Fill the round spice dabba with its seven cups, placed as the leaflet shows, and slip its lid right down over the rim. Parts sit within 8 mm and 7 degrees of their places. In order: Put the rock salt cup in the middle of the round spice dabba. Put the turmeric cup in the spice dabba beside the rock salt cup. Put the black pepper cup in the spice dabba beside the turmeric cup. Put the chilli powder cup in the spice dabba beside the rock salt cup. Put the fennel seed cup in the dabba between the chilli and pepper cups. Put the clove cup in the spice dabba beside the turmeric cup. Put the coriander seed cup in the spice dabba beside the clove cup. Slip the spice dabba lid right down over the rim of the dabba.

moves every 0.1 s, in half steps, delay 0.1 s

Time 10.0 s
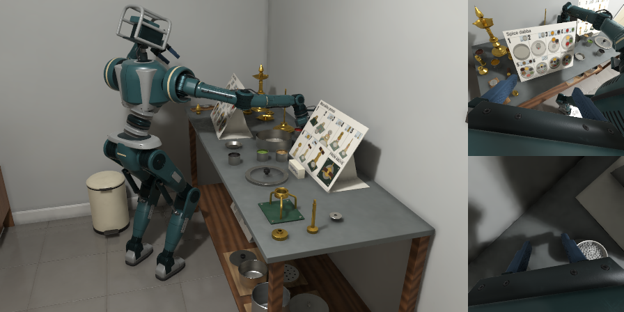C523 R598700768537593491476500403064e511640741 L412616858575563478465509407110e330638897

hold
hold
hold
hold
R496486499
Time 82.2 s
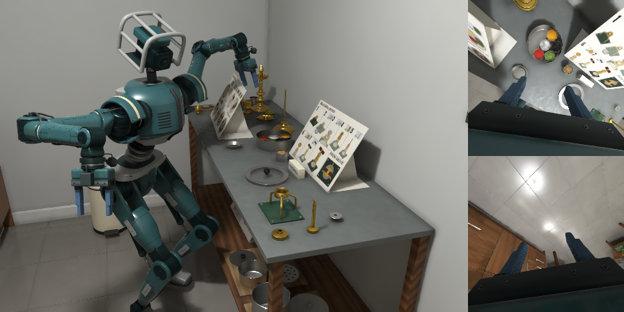C523 R404658510503594467599492485076e341615568 L519623743527596507561489422076e457591792

B467535502
B465537502
B464538502
B464538502
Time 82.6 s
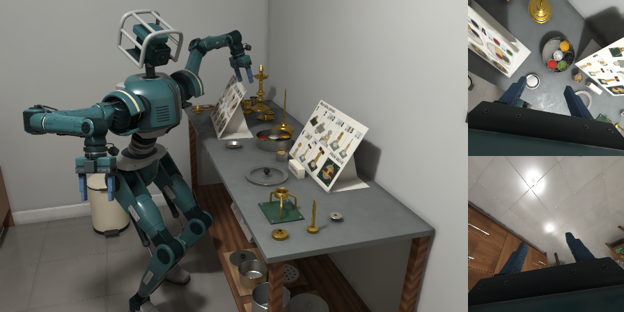C523 R399657532503594467599492485076e336615588 L513623765527596507562489422076e451591813

B464539502
B464539502
B463539502
B463539503
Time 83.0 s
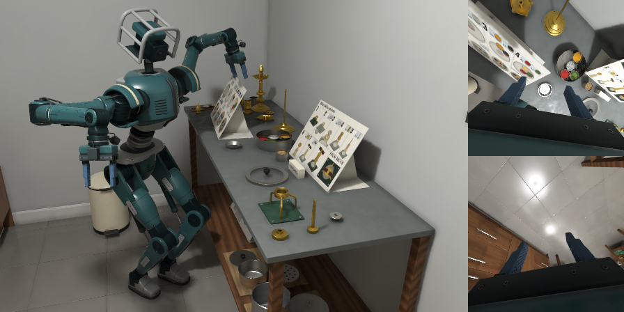C523 R394657554503594467599492486076e330615610 L506624788527596507562488423076e444591836

B464539503
B465538502
B465537502
B465536502
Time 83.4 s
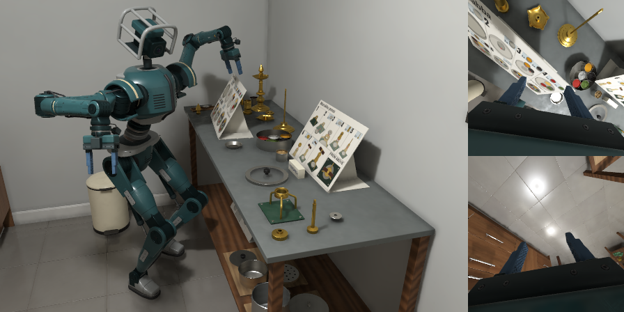C523 R389657577503594467599492487076e325615632 L500624812527596508563488423076e437591859

B467536502
B468534502
B470532502
B471531501
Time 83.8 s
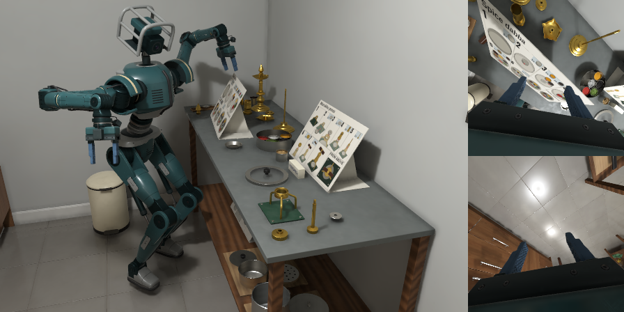C523 R384657597504594467599492488076e320615653 L493624833527596508563488424076e431591880

B473529501
B475527502
B477525502
B479523501
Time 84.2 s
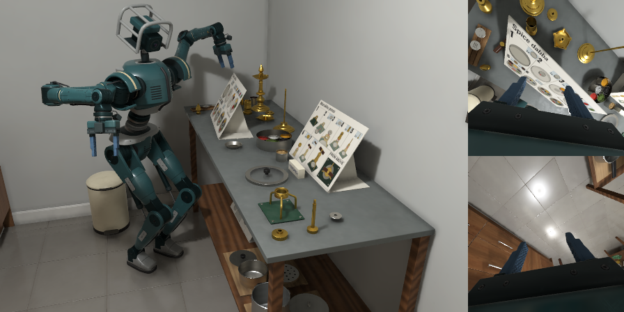C523 R380657614504594467599492488076e315615669 L488624850527596508564488424076e425591897

B481520501
B483517501
B486515501
B489513501
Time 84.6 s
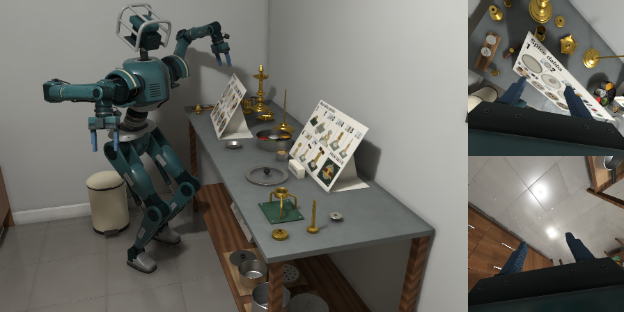C523 R377657625504594467599492488076e312615681 L484624861527596508564488424076e421591909

B491510500
B493506500
B496504500
hold
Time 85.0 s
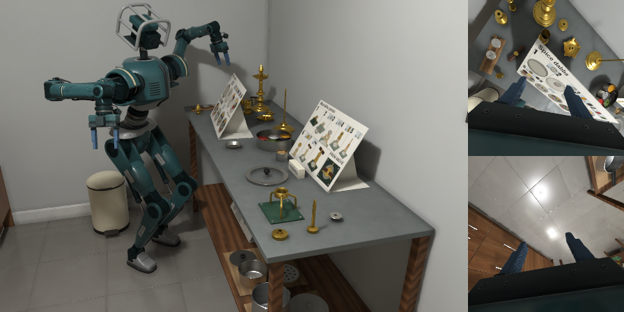C523 R376657630504594467599492488076e310615687 L483624867527596508564488424076e419591915

hold
hold
hold
hold
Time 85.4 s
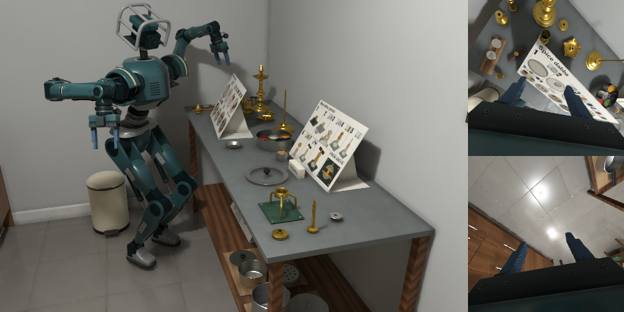C523 R376657630504594467599492488076e310615687 L483623867527596508564488424076e419591916

L500504521501504502500
L498510544505508503500
L498514571508512506500
L496518590511516506500
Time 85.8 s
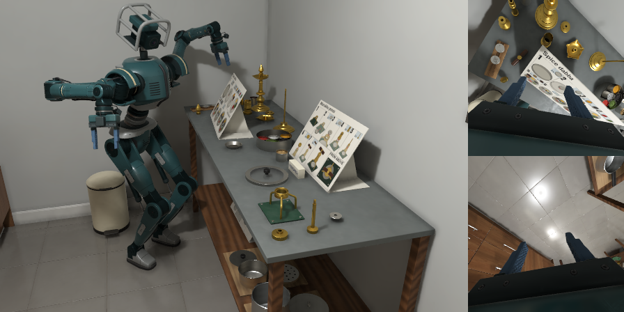C523 R376657630504594467599492488076e310615687 L483625873525596509561492421076e417594917

L497522600514520507500
L498524605514520507500
L505528604511522506500
L512534603512522505500
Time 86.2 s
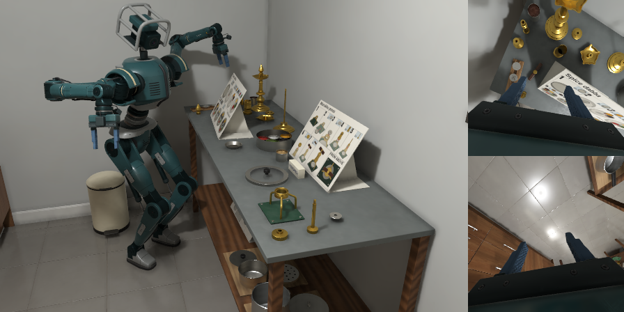C523 R376657630504594467599492488076e310615687 L482630895522597514549501413076e408601920

L521540598511522504500
L529546591508524503500
L536552585507526502500
L544558578506526500500
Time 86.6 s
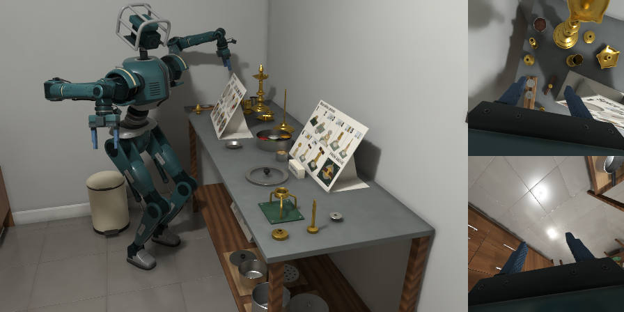C523 R376657630504594467599492488076e310615687 L487640916521597515532508406076e404605921

L552562572503524500500
L556564565500524500500
L560566560500526500500e546530508
L560568554498526501500
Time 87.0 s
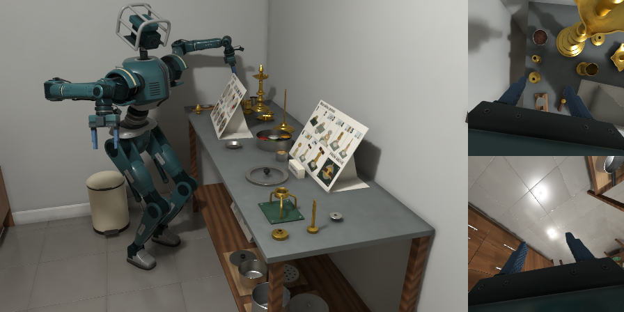C523 R376657630504594467599492488076e310615687 L498653931523597512514509401076e410609922

L565570547496524501500
L566570543496522501500
L568572539496524501500
L570572535496524501500
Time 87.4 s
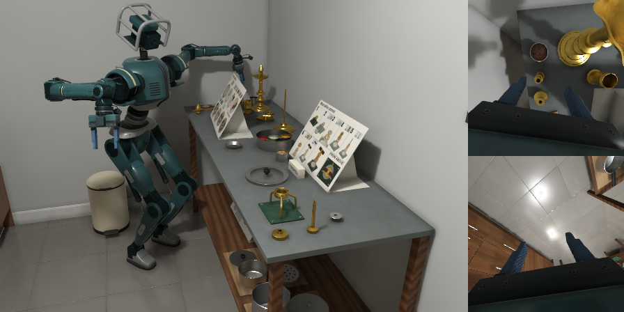C523 R376657630504594467599492488076e310615687 L512669942522597504495505400076e424616923

L567568532496520501500
L562564529496518501500
L548550522496516501500
L533534514497510500500
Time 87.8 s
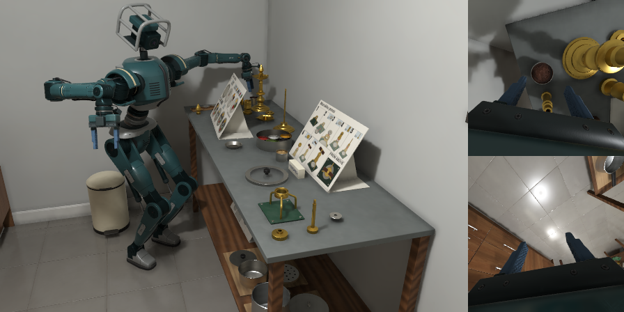C523 R376657630504594467599492488076e310615687 L525683948520598496479501402076e445624918

L518516506500504500500
L507504502502502499500
L501500502
hold
